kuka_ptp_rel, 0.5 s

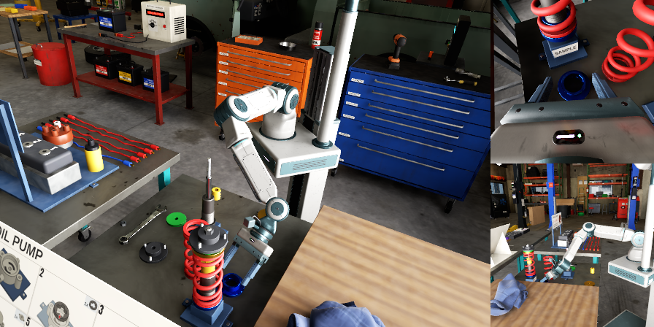R joints -30 79 52 86 49 -63 -64, 477 571 55, 70 30 -65, 39 -92 0, 78. Torso joints 516. Base. Camera 773 1217 868, -36 -77 -52, -92 38 7

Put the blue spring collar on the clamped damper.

PTP_REL {A1 -0.89, A2 2.45, A3 -1.59, A4 -2.91, A5 -1.51, A6 1.62, A7 0.63}
